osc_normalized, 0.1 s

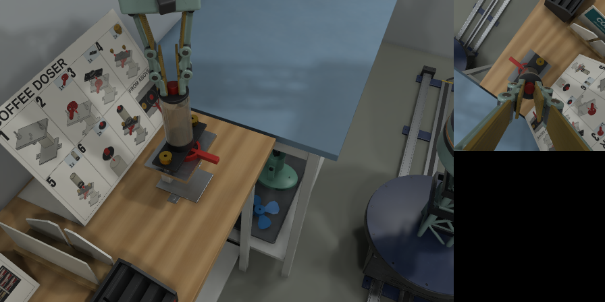R 708 516 1113, 0 0 -100, 87 50 0, 20. Camera 368 1021 1629, 27 -58 -77, -91 -41 0

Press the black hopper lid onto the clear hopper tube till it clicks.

[-0.002, 0.005, -0.022, 0.000, 0.000, 0.000, 0.89]
